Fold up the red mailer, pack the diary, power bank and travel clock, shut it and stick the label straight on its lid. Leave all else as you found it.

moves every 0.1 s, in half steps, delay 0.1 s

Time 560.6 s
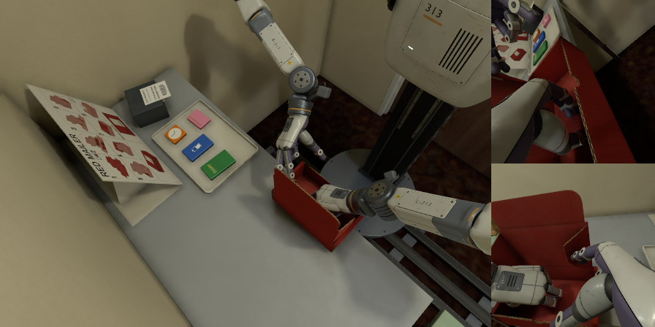C562 R523699347537570439416498446096t515490624i525602626m506604625r490540566l479539559e485643460 L535728328482597483576503435025t515474625i523435625m506432625r490460566l479461559e596620277

R498502458513520504500i500501499 Lt499502500i504478502
R493504469507512503500i500502499 Li505477502
R493502481502506502500
Ri500506498
Ri500507498 Li504477502
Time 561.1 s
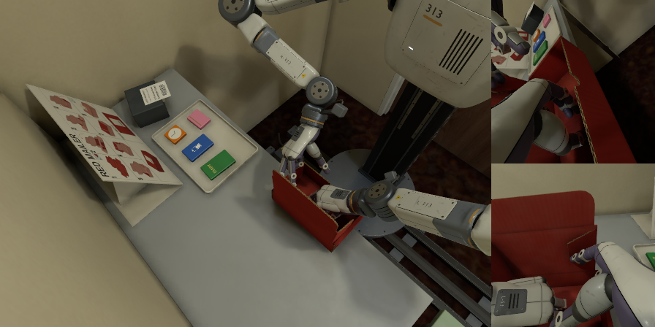C562 R523699340526575440409498459096t515490624i524598627m506604625r490540566l479539559e483648443 L536728328482597484576503435027t514475625i524434625m506432625r490460566l479461559e596620277

Ri500508497
Ri500507497 Lt501500500i504476502
R492504503500496498500i500506498
R492504528491480495500i500507497e504478562 Lt501500500
R488506554483464493500e514464615
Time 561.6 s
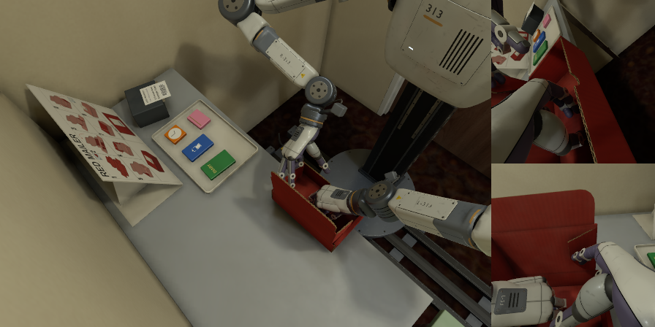C562 R523699341529574440410499456096t515490624i524604625m506604625r490540566l479539559e483648444 L536728327482597484576503435027t514475624i524434625m506432625r490460566l479461559e596620277

R476506568478458489500e527458635 Lt501500500
R467508572480460489500e535460624
R461508559489474492500 Lt501499500
R458506543i500501500
R457504525i501500500
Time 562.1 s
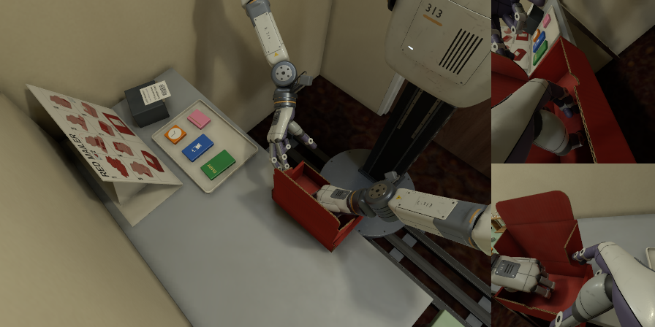C562 R517700357551563441427496432096t515490624i523604625m506604625r490540566l479539559e489639473 L536728328482597484576503435027t515475624i524434625m506432625r490460566l479461559e596620277

R461504512
R474504504i500499500
hold
Lt502499500
Li505477502
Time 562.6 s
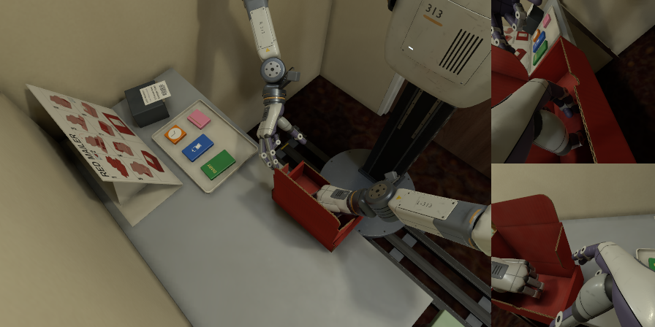C562 R512700360551563442427496432096t515490624i524603625m506604625r490540566l479539559e491636478 L536728327482597484576503435027t515474624i524433625m506432625r490460566l479461559e596620277

Lt502498500
hold
hold
R494504499
Li504478502
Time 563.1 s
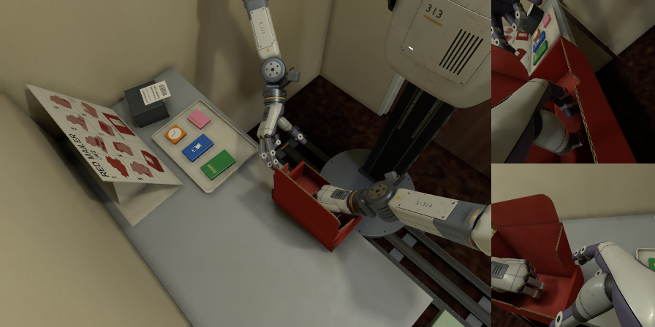C562 R512700360551563441427496432096t515490624i524604625m506604625r490540566l479539559e491636478 L536728327482597484576503435026t515474625i524433625m506432625r490460566l479461559e596620277

hold
hold
R469504521507500505500 L499496504
R442504543514502512500 L497466509
R435500540519502517500 L494448511498498500500t499500500i501495501
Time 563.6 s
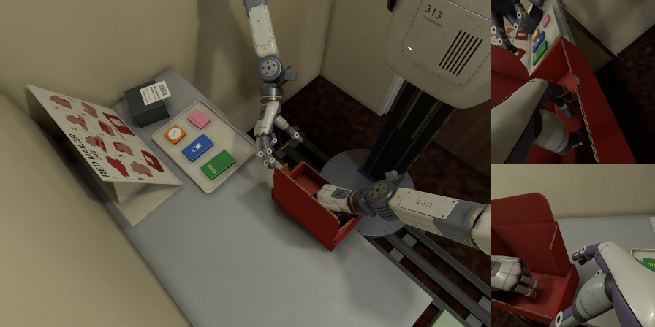C562 R509701362550565443427496432096t515490624i524604625m506604625r490540566l479539559e492635479 L536727328483597484576502435031t516473624i526422627m506432625r490460566l479461559e596618277

R447500526523502521500 L500444510500496502500t499501500i497515499
R454502515526502522500e490464487 L503448508505494503500i496518498e510458500
R440508507531502528500e487476482 L510444500514486510500i497513498
R426514503537502533500e482484472 L520436497523474519500i499506499
R419514500540502534500e480494465 L537440492530468522500
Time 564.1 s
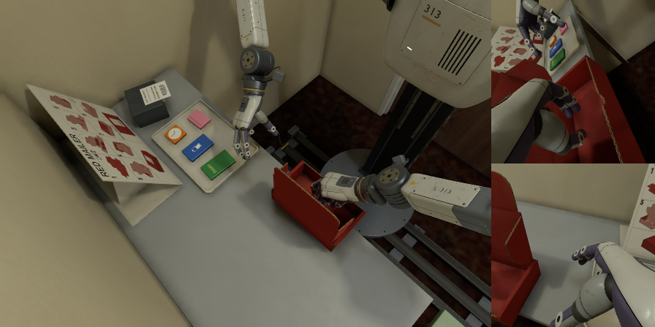C562 R490703370532586461426497433096t515490624i524604625m506604625r490540566l479539559e491624479 L537711330479597488581510442027t515474624i524431626m506432625r490460566l479461559e600608276

R421514498540502534500e475496453 L554450484532466523500e668582448
R423514498540502534500 L565462478532466525500
R421514498540502536500 L571474473532466525500
R417518499540504536500 L572478471532464523500
R419518498538504535500 L572480469532464523500
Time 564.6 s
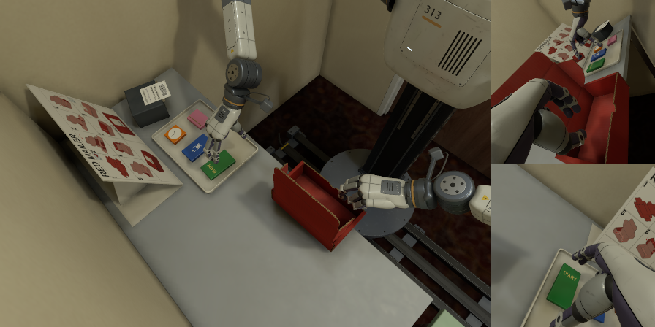C562 R470707371504600492426498433096t515490624i524604625m506604625r490540566l479539559e484621466 L549700326461592505588539473026t515474624i524433625m506432625r490460566l479461559e643627266

R445512500526502524500 L571480465530464526500
R480504501512500510500e496512486 L571484461530466524500e628510555
R496502503503500504500 L568486457530466524500e596486548
R500502502 L561488452532466523500
L557490449532466523500
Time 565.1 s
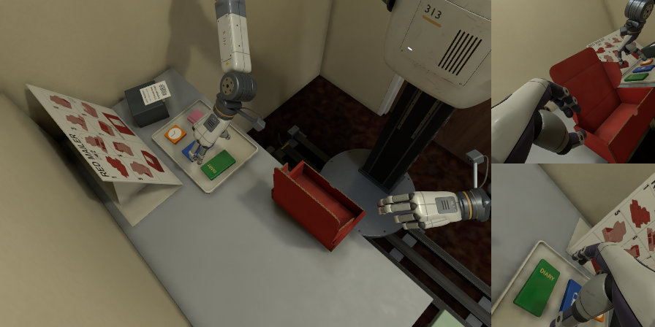C562 R457709372487598512425498434096t515490624i524604625m506604625r490540566l479539559e481622456 L568694316439578513579559516026t515474624i524433625m506432625r490460566l479461559e681634278

L553492447530468524500
L535494464521478515500
L514498488509492507500
hold
hold
